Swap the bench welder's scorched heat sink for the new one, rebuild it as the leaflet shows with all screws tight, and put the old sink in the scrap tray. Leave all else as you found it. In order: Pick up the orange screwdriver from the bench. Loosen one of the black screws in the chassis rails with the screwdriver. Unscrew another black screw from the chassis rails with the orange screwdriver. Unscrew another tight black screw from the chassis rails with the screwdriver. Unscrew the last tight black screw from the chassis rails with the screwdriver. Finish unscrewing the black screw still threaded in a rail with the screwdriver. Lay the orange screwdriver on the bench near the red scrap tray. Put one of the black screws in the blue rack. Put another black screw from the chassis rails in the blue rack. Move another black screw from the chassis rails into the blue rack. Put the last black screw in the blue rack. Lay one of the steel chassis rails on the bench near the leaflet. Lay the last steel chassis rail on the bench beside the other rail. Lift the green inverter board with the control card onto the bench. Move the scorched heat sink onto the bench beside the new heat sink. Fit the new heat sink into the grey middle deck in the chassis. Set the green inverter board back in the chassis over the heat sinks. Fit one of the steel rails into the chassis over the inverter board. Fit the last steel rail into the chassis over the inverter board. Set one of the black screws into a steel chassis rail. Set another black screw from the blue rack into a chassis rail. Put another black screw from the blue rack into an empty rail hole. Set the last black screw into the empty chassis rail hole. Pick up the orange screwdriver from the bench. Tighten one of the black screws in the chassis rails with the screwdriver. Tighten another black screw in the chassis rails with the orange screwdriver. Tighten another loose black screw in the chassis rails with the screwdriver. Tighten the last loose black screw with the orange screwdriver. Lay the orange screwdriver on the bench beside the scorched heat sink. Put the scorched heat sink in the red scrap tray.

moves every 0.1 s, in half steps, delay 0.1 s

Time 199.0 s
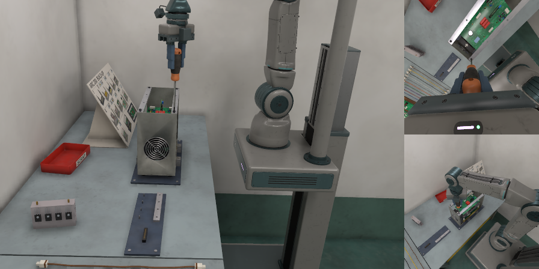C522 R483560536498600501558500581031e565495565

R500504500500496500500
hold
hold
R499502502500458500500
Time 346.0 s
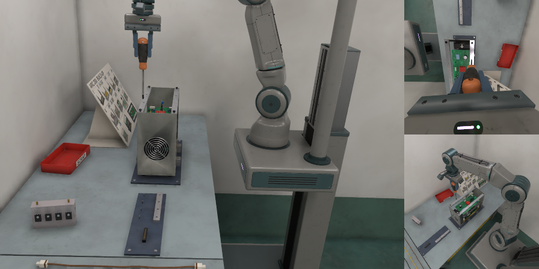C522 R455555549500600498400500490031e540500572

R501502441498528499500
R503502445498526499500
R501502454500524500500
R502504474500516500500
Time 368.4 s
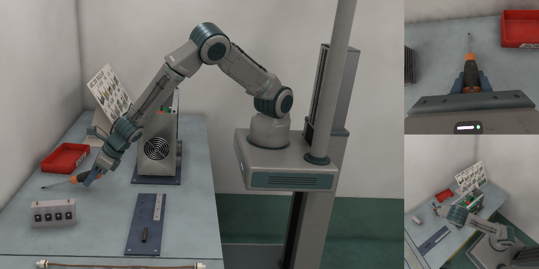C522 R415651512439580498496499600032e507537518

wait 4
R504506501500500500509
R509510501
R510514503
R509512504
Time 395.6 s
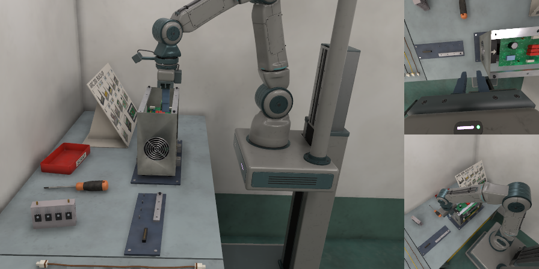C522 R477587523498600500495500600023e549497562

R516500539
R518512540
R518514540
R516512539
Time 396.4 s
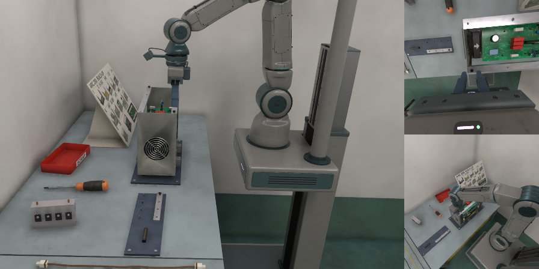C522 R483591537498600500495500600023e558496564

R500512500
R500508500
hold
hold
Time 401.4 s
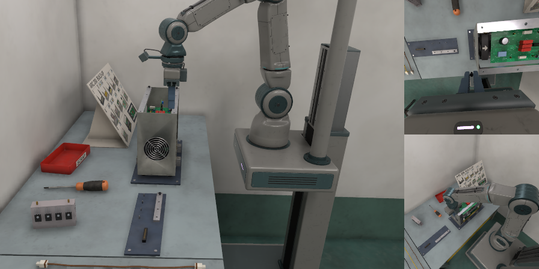C522 R480589525498600501496499600008e551497562

R489522440
R488528442
R489528445
R489526445
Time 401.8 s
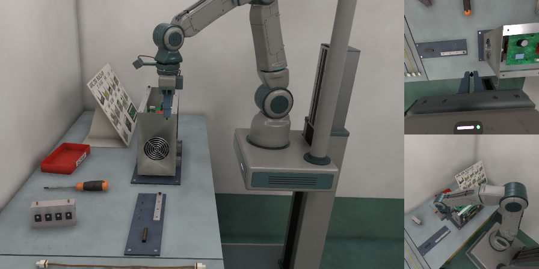C522 R478594512498600501495499600008e541500558

R489526445
R487528443e453520480
R487532446
R492548464
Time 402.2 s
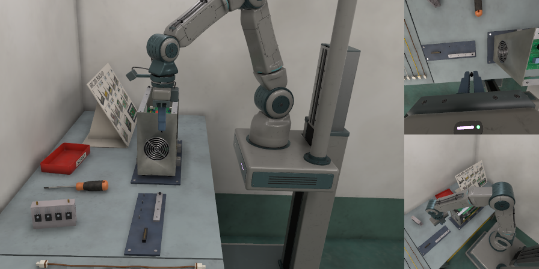C522 R475601498498600501496499600008e531504553

R500564483
R505574494
R502576494
R502574494
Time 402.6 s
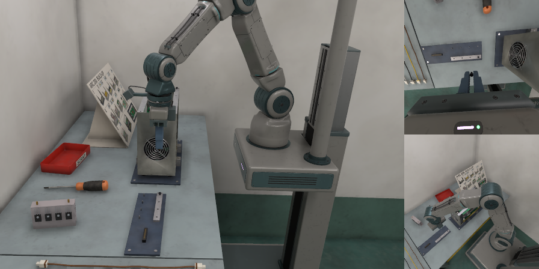C522 R475616495498600501496499600008e524508549

R504572495
R502570497
R500570497
R501572496
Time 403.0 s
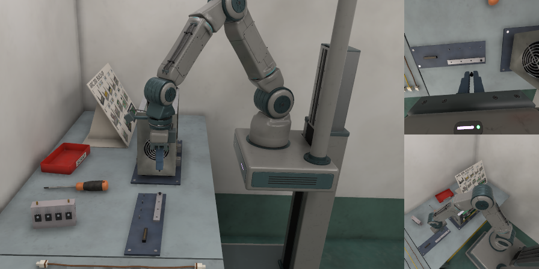C522 R475630494498600501495499600008e517514544

R502570497
R501552498
R500534500
R500526503
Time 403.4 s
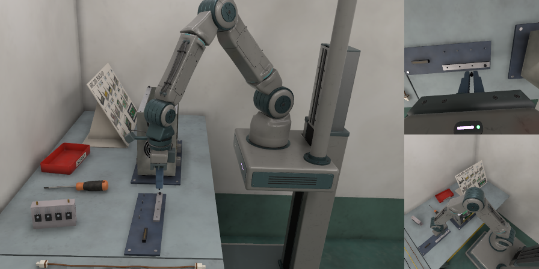C522 R476644494498600501495499600008e512520539

R499526502
R499526502
R500524500
R502514501
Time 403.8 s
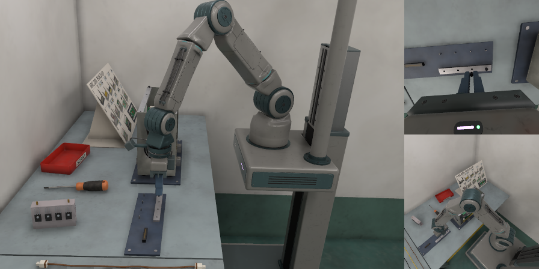C522 R475649494498600500495500600008e509523537

hold
hold
hold
R500500500
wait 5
R499502502
R499504502
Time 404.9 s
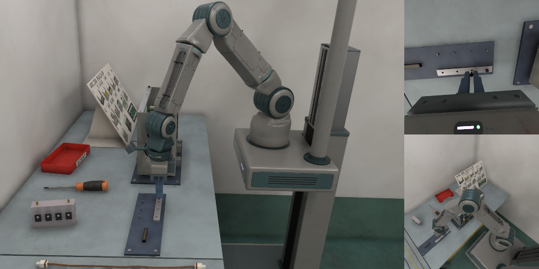C522 R476650494498600500495500600008e509523537

R497504500
R498504499
R500506500
R499506502
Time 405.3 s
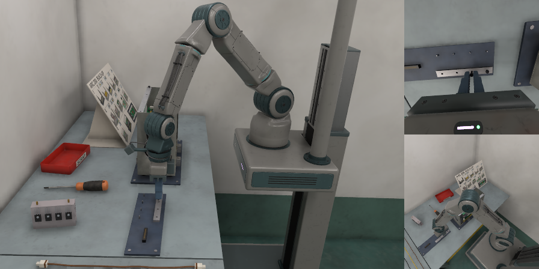C522 R475652494498600500495500600008e508524537

R499506502
R502506501
hold
hold
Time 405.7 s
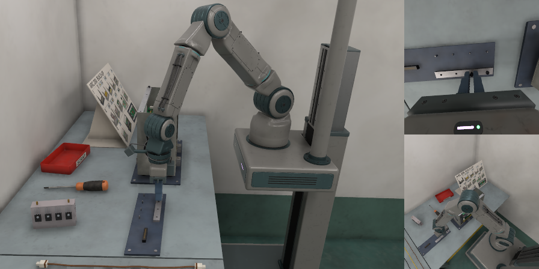C522 R475653494498600500495500600008e508524536

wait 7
R498502499
hold
R500504500
R499504502
R499506502
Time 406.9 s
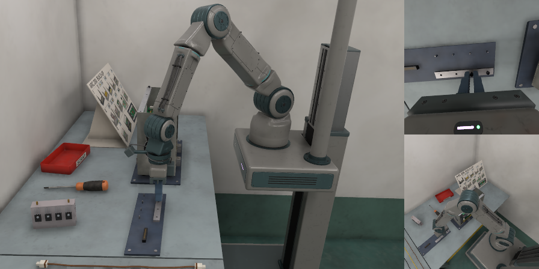C522 R475653494498600500495499600008e507525536

R499504502
R499504502
R500504503
R500504503
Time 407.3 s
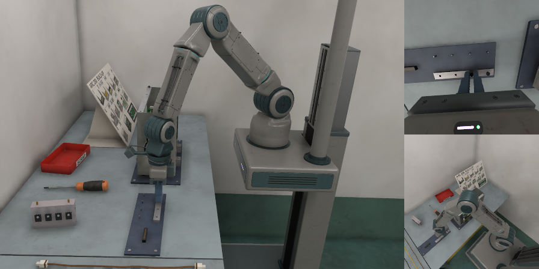C522 R475654494498600500495500600008e507525536

hold
R499502502
hold
hold
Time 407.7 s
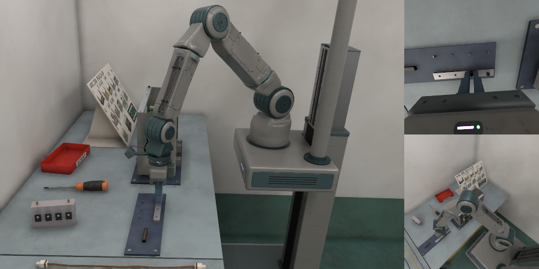C522 R475654494498600500495500600008e507525536

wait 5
R499502502500500500514
R500500500
hold
hold
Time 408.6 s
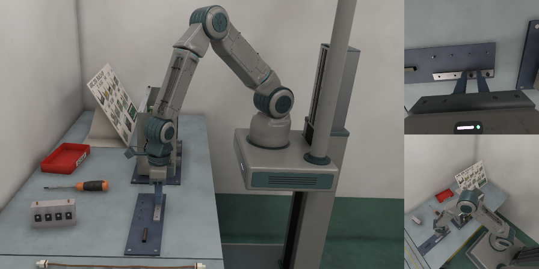C522 R475655495498600500495500600022e507525536

R502496501
R500490503
R499484502
R500484500
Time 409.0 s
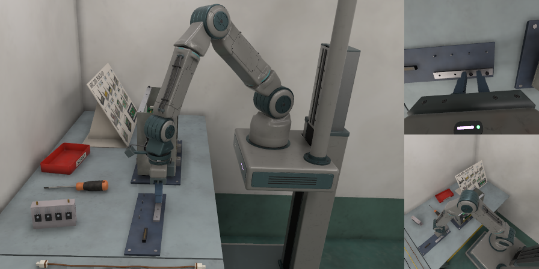C522 R475653495498600500495500600022e508524537

R501488498
hold
hold
hold
R499482504
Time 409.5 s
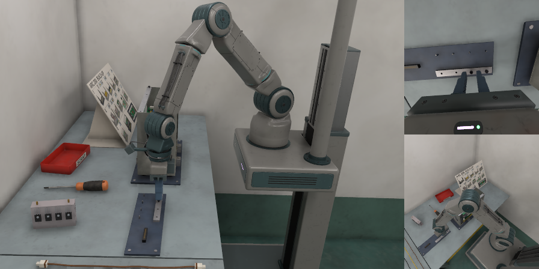C522 R475651495498600500495500600022e509523537

R501466508
R501460508
R500464507
R499466509
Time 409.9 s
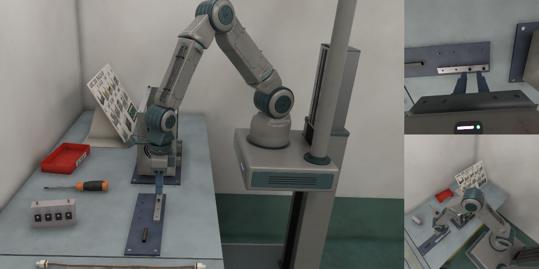C522 R475644496498600500495500600022e512519541

R499462512e514480525
R499450514
R497436520
R502430521
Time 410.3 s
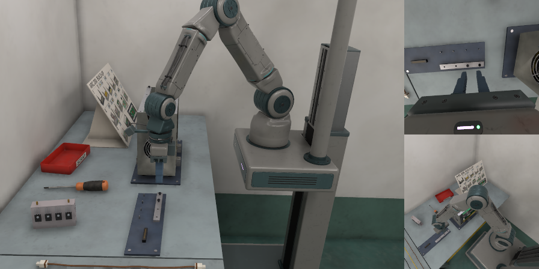C522 R475635499498600500495500600022e517513547

R503432522
R501434523
R499434524
R501432523
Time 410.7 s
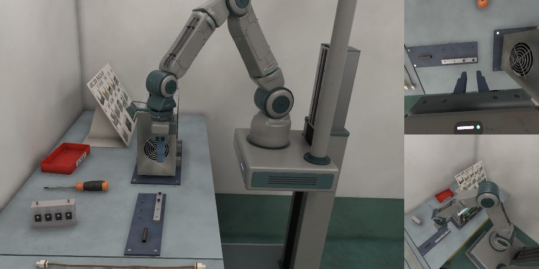C522 R475620504498600500495500600022e526506553

R501430518
R503432520
R505436521
R505442531
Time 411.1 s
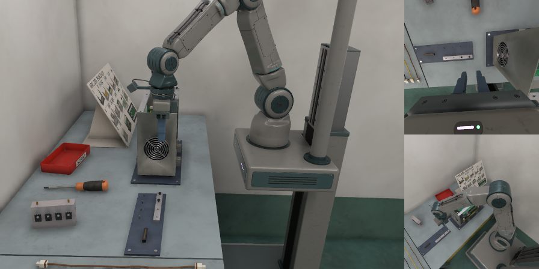C522 R476605508498600500495500600022e536502557

R505450541
R505456548
R502456548
R504454545
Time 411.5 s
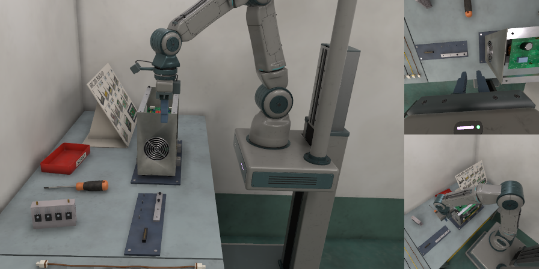C522 R477594517498600500495500600022e545498561

R506456546
R505474558
R501494573
R501502577
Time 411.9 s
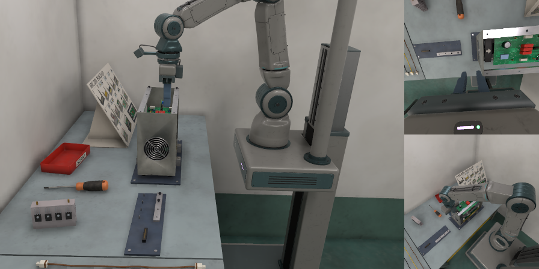C522 R478586529498600500495500600022e553496564

R502500576
R503502577
R502502578
R502502578
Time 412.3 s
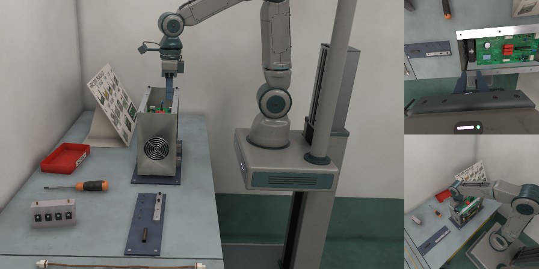C522 R478587546498600500495500600022e558496566

R499500579
R502500578
R503498577
R503498577
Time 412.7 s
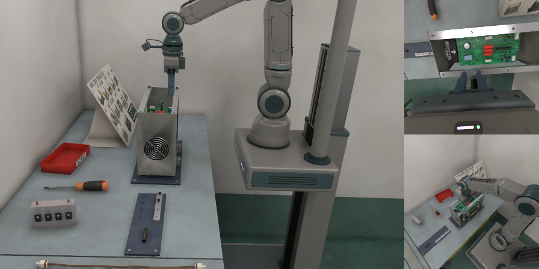C522 R479587565498600500495500600022e560495567

R501500577
R501502577
R503500577
R505498578
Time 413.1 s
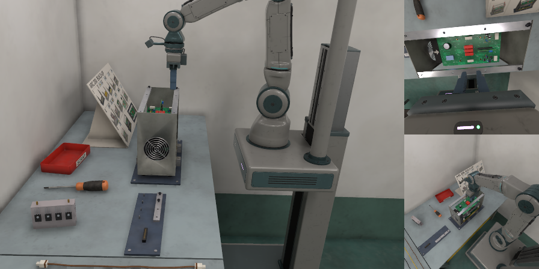C522 R479587580498600500495500600022e559495569

R504498580
R502498578
R504498572
R503500557
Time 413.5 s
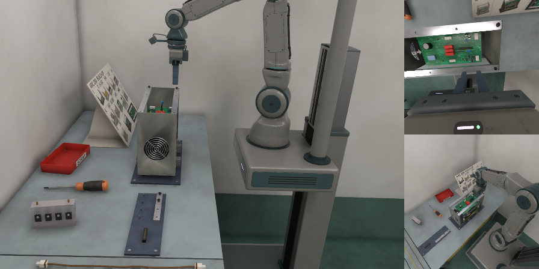C522 R480586597498600500495500600022e557496572

R500506540
R500510530
R502510528
R500510530
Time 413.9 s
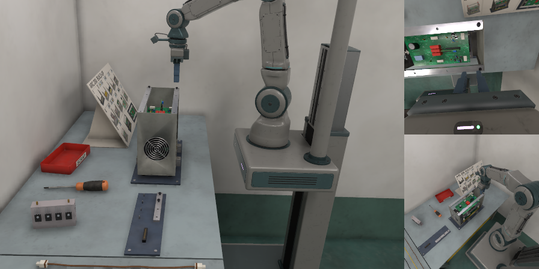C522 R480588605498600500495500600022e554496574

R499510529
R500512517
R499514504
R498512499
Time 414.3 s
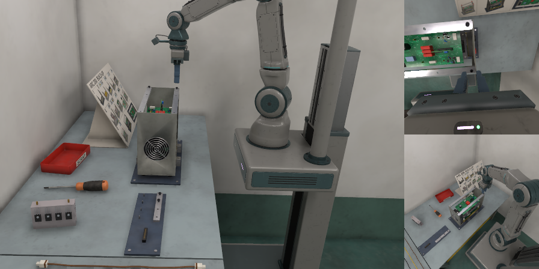C522 R480590610498600500495500600022e552497575

R498510499
R498506499
hold
hold
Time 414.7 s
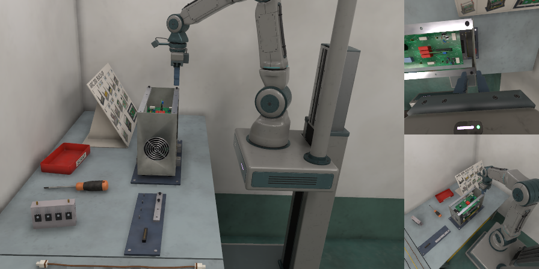C522 R480592610498600500495500600022e552497575

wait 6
R502506501
R503510502
R503512502
R502512501
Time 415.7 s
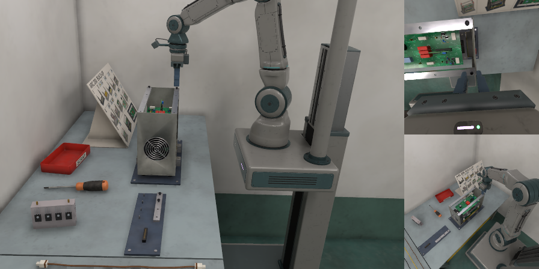C522 R480594610498600500495500600022e551497576

R501512498
R501510498
R500506500
hold
